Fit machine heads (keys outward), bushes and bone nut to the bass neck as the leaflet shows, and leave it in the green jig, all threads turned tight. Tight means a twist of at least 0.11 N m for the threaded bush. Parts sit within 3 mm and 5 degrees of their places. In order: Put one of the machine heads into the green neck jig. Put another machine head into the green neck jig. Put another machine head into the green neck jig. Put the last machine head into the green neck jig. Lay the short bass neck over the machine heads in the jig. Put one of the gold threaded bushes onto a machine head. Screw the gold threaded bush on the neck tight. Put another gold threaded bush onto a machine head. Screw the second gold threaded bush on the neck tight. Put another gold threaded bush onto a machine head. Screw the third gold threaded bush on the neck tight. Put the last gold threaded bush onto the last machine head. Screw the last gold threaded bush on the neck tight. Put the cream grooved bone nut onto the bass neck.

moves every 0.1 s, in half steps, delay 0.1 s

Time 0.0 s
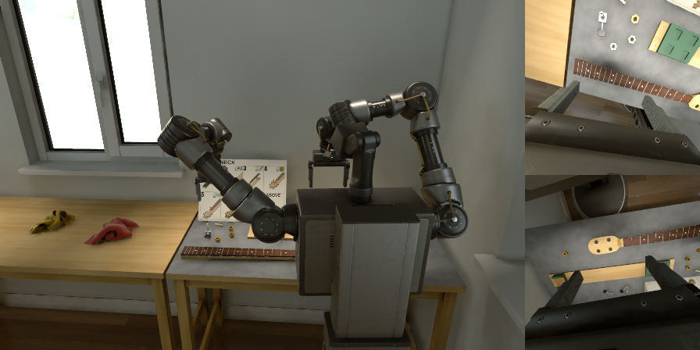C522 R557634564500600500400500501110e622557554 L452658592500600500600500498110e437575532

hold
R500498500 L500498500
R500492500e500492500 L500490500e500492500
R500482500e500482500 L500482500e500482500
R500472500e500472502 L502474500e500472500
R502466498e500466502 L502466498e500466500
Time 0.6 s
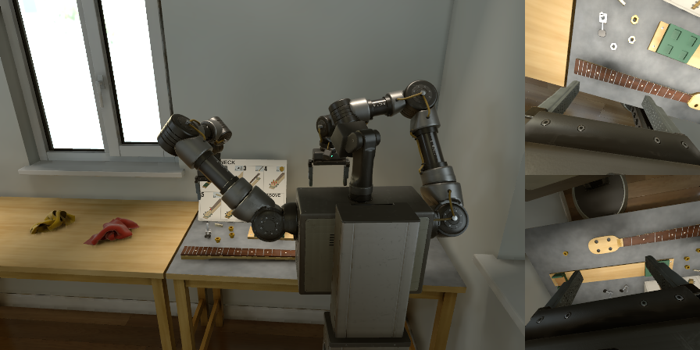C522 R557632564500600500400500501110e622555554 L451656592500600500600500498110e437573532

R502458498e500460498 L500458498e500460500
R500452500e501456494 L500450500e502456498
R500448500e501454494 L500448500e504454499
R500452500e501456496 L500452500e502454498
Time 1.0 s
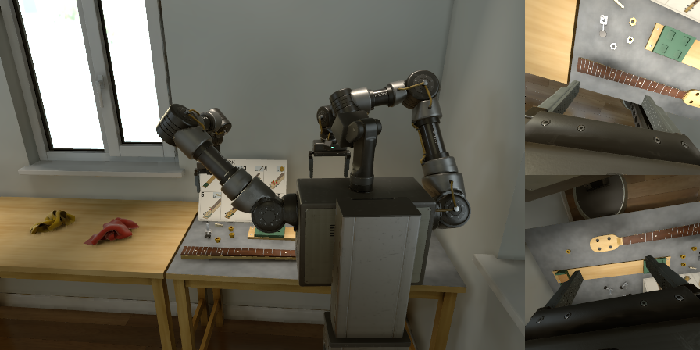C522 R557623564500600500400500501110e623547553 L451648592500600500600500498110e437565532

R500456500e500458500 L500456500e500456500
R500460500e500458502 L500458500e500458500
R500460500e500458500 L500458500e500458500
R502460500e500458500 L500460500e498460500
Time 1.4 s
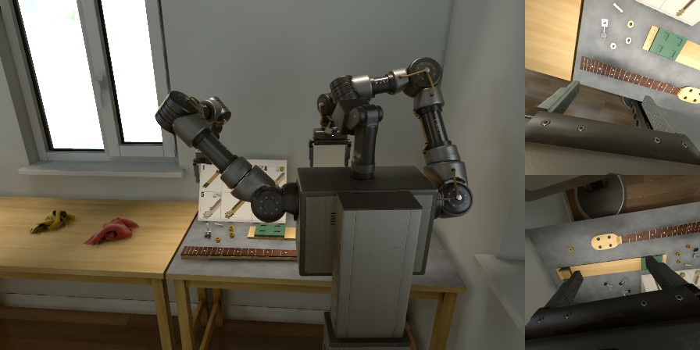C522 R557613564500600500400500501110e622538553 L451638592500600500600500498110e437556531

R502458498e500458500 L502458500e500458500
R500458498e500458502 L502460498e500458500
R500456500e500458500 L500456500e500458500
R500458500e500458500 L500458500e500460500
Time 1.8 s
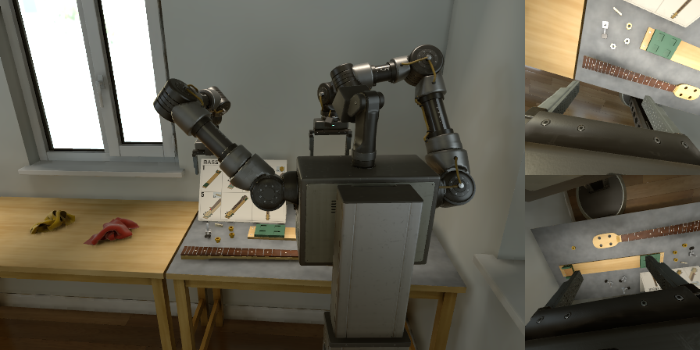C522 R557605564500600500400500501110e622529553 L452629592500600500600500498110e437547531

R500460500e500460500 L500460500e500460500
R500462500e500460502 L500462500e500460500
R502458500e500458500 L500458500e500458500
R502458500e500458500 L502458500e500458500
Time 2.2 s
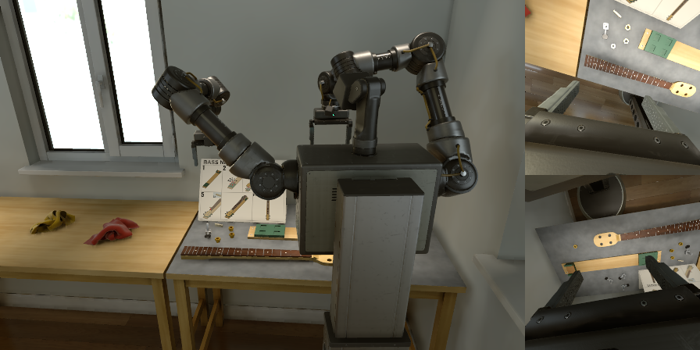C522 R557596564500600500400500501110e622520553 L451621592500600500600500498110e437538531

R500456500e500458500 L502456498e500458500
R500460498e500458502 L500458498e500460500
R500458500e500458500 L500458500e500458500
R500458500e500458500 L500458500e500458500
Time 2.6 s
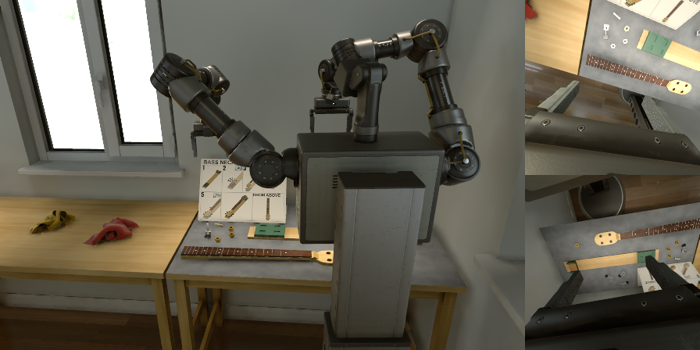C522 R557587564500600500400500501110e622511553 L452611592500600500600500498110e437529531

R500458500e500458500 L500458500e500458500
R502460500e500458502 L500458500e500458500
R502458500e500458500 L502458500e500458500
R500458500e500458500 L502458500e500458500
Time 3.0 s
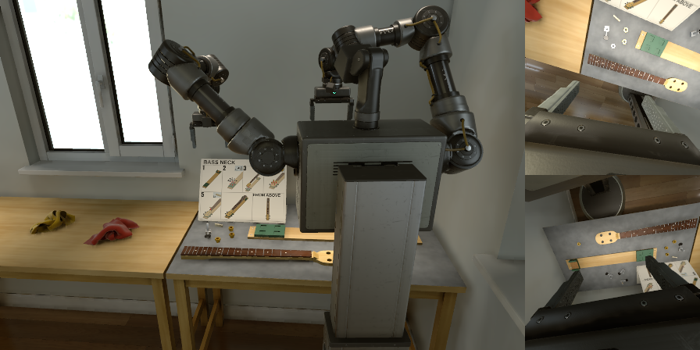C522 R557578564500600500400500501110e622502553 L451603592500600500600500498110e437520531

R500458498e500458500 L500458500e500458500
R500458498e500458500 L500458500e500458500
R500458500e500458500 L500458500e500458500
R500464500e499460504 L500464498e498462502
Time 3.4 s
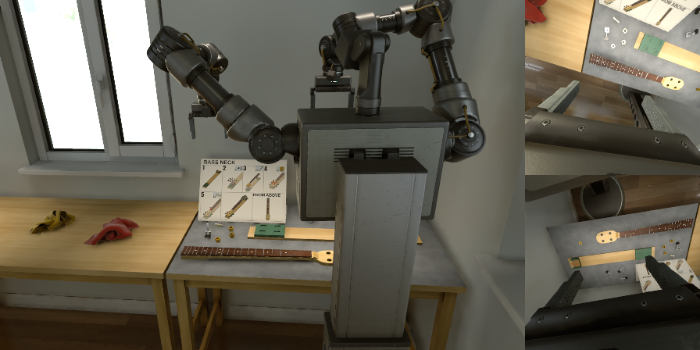C522 R557569564500600500400500501110e623493553 L451594592500600500600500498110e437511531

R502470500e501464508 L500470498e495464503
R502480500e501476506 L500480500e496476501
R500490500e500488502 L500490500e500488502
R500496500
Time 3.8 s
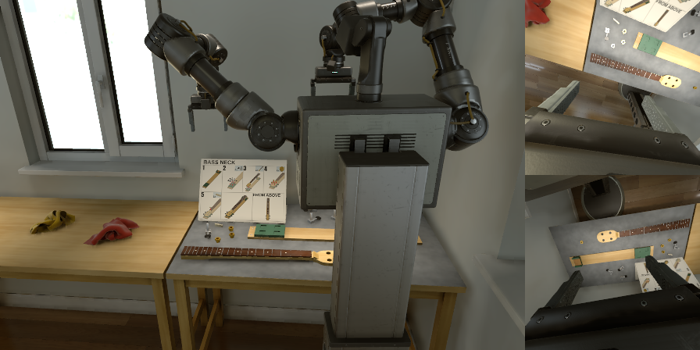C522 R557563564500600500400500501110e623486554 L451588592500600500600500498110e436504532

hold
hold
B500500502
B500500508
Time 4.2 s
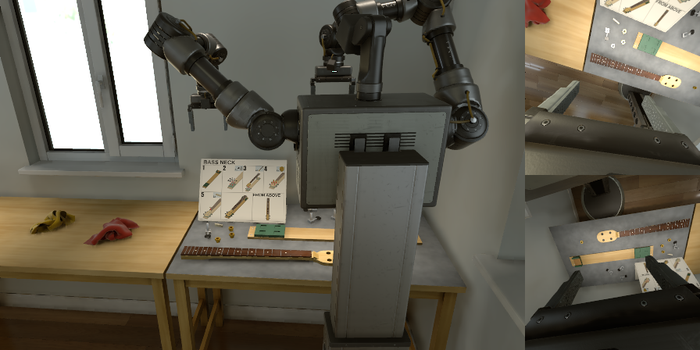C522 R557563564500600500400500501110e622486554 L451587592500600500600500498110e436504532

B500500518
L500498500 B500500528
L496500497 B500500537
R494500497 B500500546
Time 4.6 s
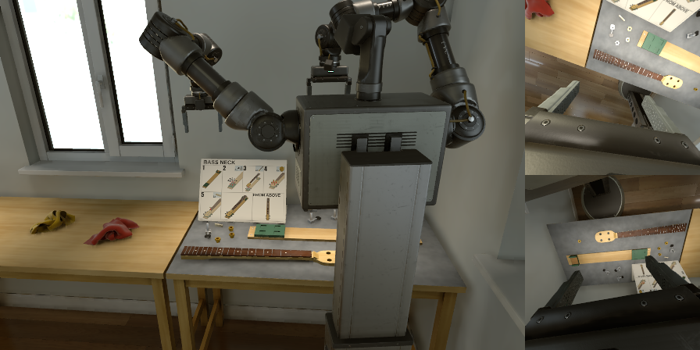C522 R553563564500600500400500495110e619486556 L446587585500600500600500505110e435504525

B500500553
L498498498 B500500560
B500500566
L500498498 B500500571
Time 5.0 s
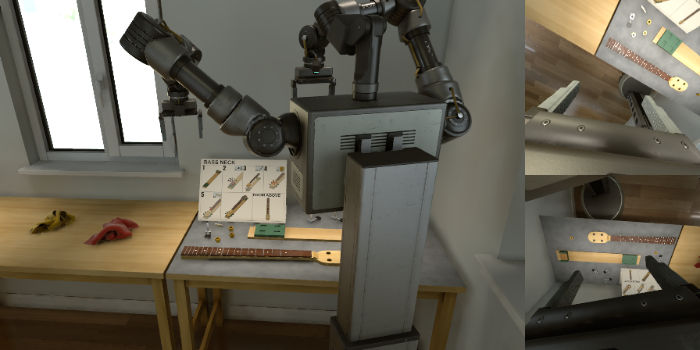C522 R539563559500600500402500479110e607486563 L430587562500600500598500521110e430504504

B500500576
R500498498 B500500579
B500500581
B500500582
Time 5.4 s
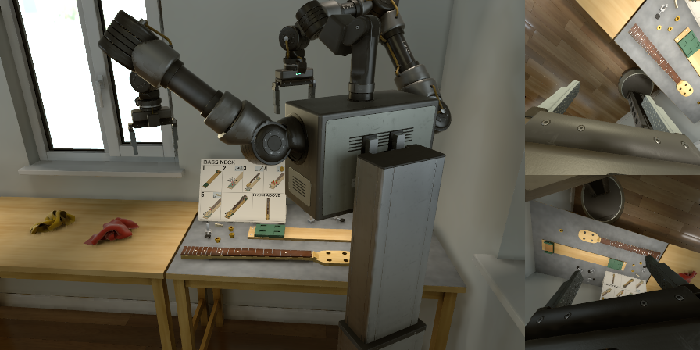C522 R521563549500600500411500454110e584486571 L415587524500600500589500545110e430504464

L502498498 B500500583
B500500580
B500500577
B500500574
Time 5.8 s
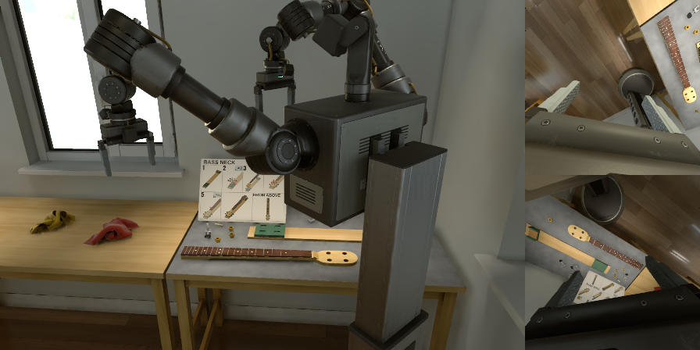C522 R509563538500600500423500436110e568486572 L411587490500600500577500563110e437504439

B500500570
B500500564
B500500558
L502500502 B500500550
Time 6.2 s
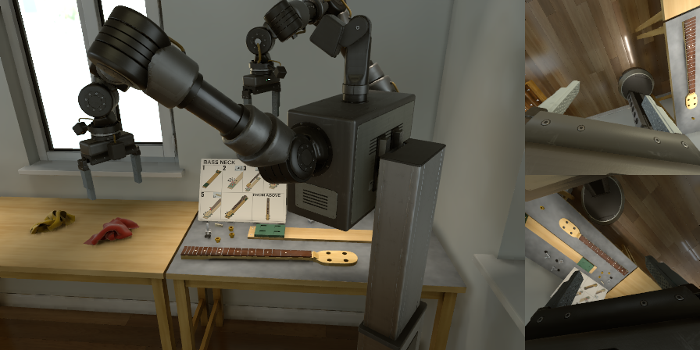C522 R499563523500600500439500421110e546486569 L414587455500600500561500579110e453504407

B500500542
L501498504 B500500533
R501500504 B500500524
L499498504 B500500514
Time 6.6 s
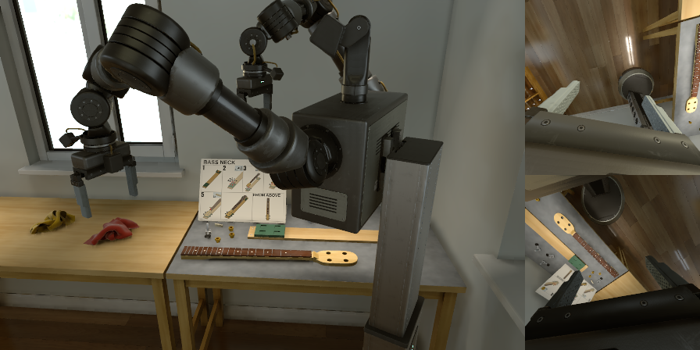C522 R496563516500600500447500415110e539486567 L417587440500600500553500585110e460504397

R501500504 L499500506 B502500507
B511500509
B526500518
L493502503 B540501529
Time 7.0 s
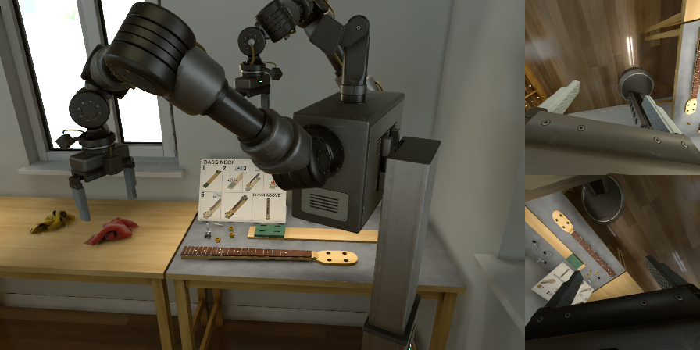C522 R494562515500600500450500413110e535486567 L418587437499600500550500586110e462504395

L485506504 B549502536
L484508501 B549502536
B543501529
B528500519
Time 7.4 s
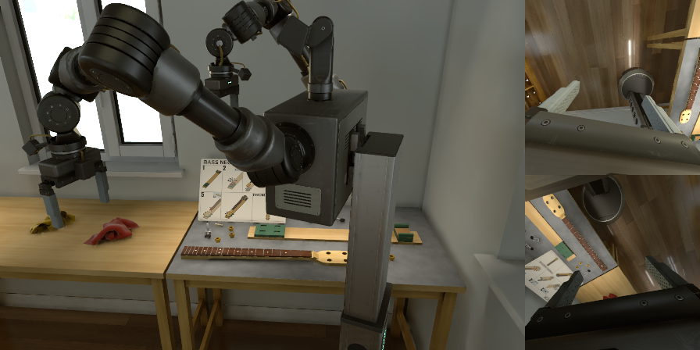C522 R468563518501600500460500408110e505486573 L401588431501600500541500591110e453504393

L519492497 B512500509
hold
hold
L510494500
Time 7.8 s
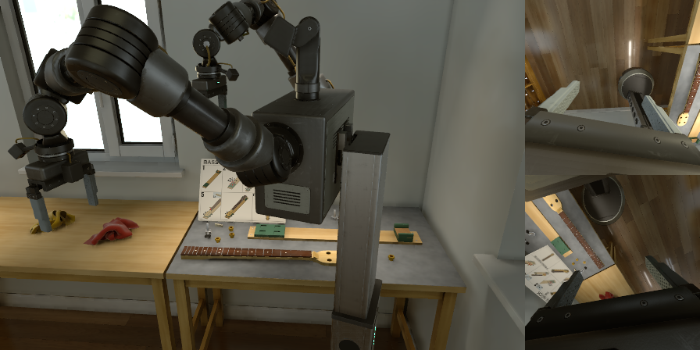C522 R468562517500600500461500408110e501486574 L402587429500600500539500592110e452504393

hold
hold
hold
hold
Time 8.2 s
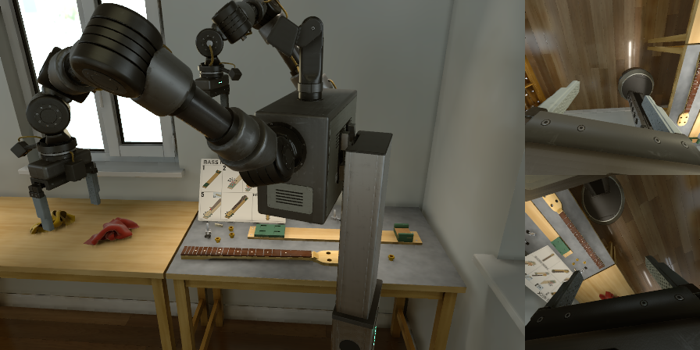C522 R466563517500600500461500408110e501486574 L401588430500600500539500592110e452504393

hold
hold
R504500503500502500500
R492512511500510500500
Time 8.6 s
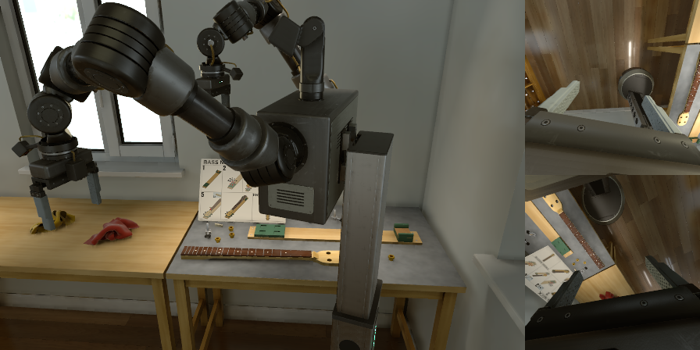C522 R468562517500600500461500408110e501486574 L402587430500600500539500592110e452504393

R486524520500520500495
R485544538500540500500
R487562554500556500491
R486574567500570500500
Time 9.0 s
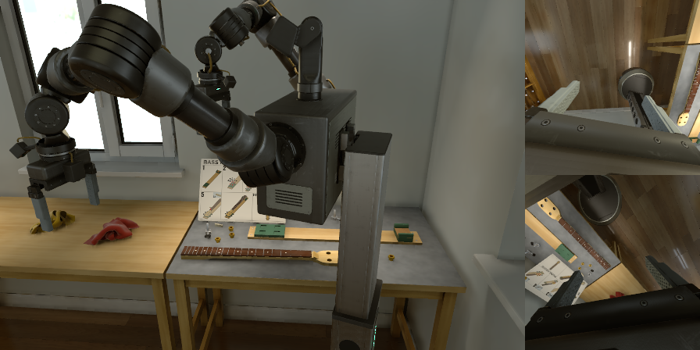C522 R465569522500600500442500418110e498488578 L401587429500600500539500592110e452504393

R483580572500576500486
R479584572500578500500
R479584572500578500486
R479584572500578500500
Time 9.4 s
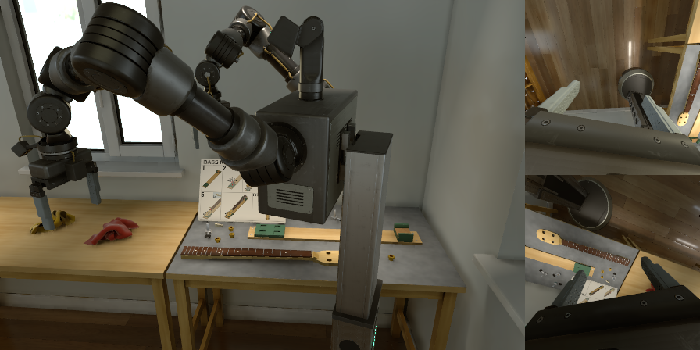C522 R461586537500600500408500460092e489500591 L402587430500600500539500592110e452504393

R481584572500578500496e478558559
R481582572500578500500e483556554
R481582572500578502495
R481584572502578502500
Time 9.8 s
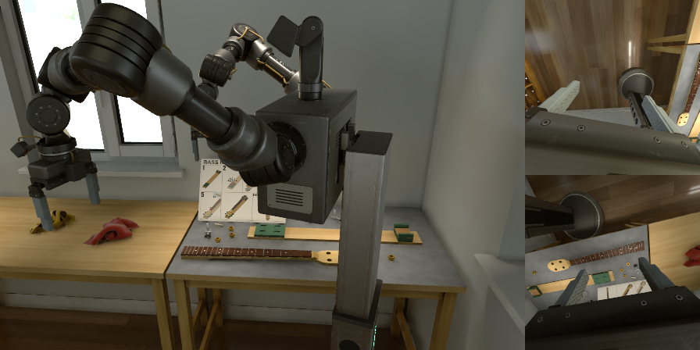C522 R457604552501600500401501517083e484512604 L401587430500600500539500592110e452504393

R479582572502578500496
R479582572500580500500
R479582572500578502496
R481582572500576502500
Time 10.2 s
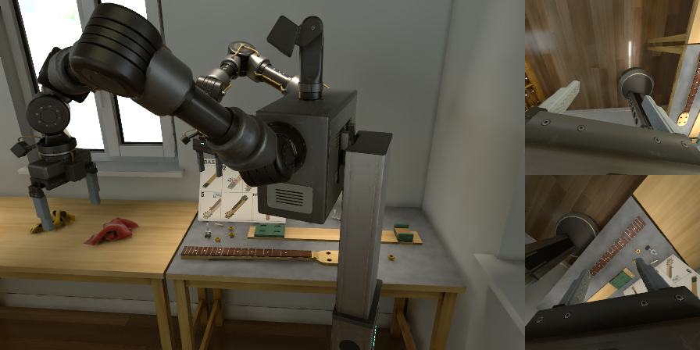C522 R453622568501600500427501568075e481527615 L401587430500600500539500592110e452504393

R481584572500578500495e505568541
R479584572500578500500e506562534
R480582570502576500496e508564534
R480580570502576502500e512568535
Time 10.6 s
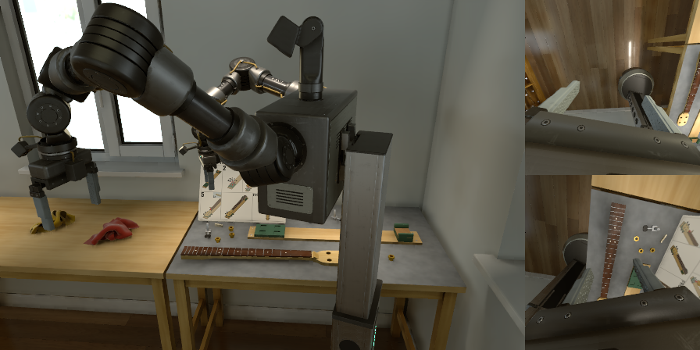C522 R449640583501600499476501597066e482542624 L402587430500600500539500592110e452504393

R479582572500578502496e513572531
R479584572500578500500e514570527
R481584572500578500495e511568518
R480584570502578502500
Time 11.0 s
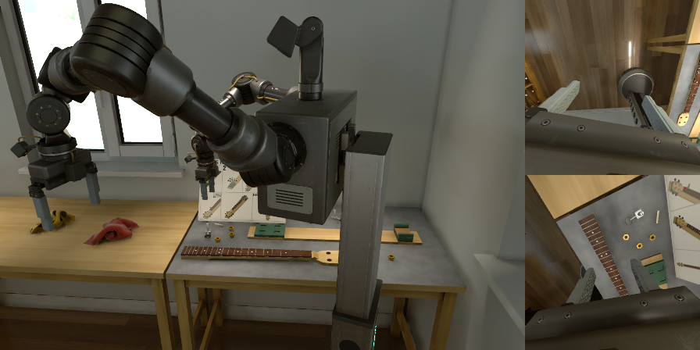C522 R445658598501600500532500595057e485556631 L401587430500600500539500592110e452504393

R478582571502580502496
R480582570500578502500
R480582570500576502495
R478582571500578500500
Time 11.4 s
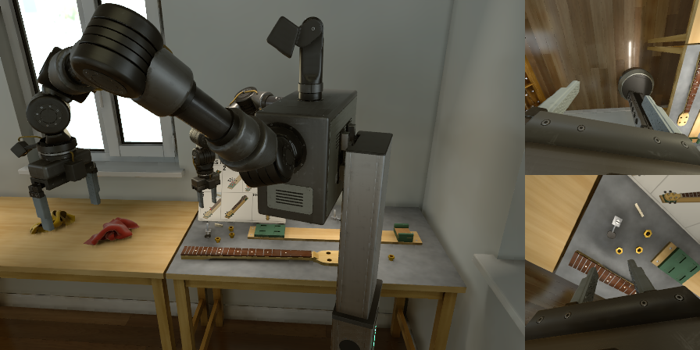C522 R440676613500600500579500562048e487571633 L401587430500600500539500592110e452504393

R478582567500576500500
R480584555502562502500
R487582540502546502500
R490560521500526502500
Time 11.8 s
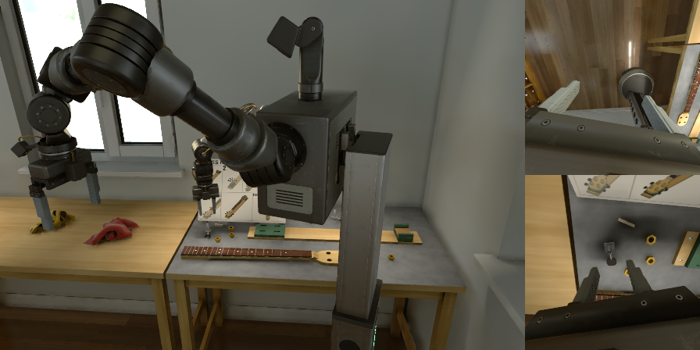C522 R437696627501600500599499513048e486590628 L401587430500600500539500592110e452504393

R493538507500510502497
R496518499502500502497
R498506498502498502497
hold
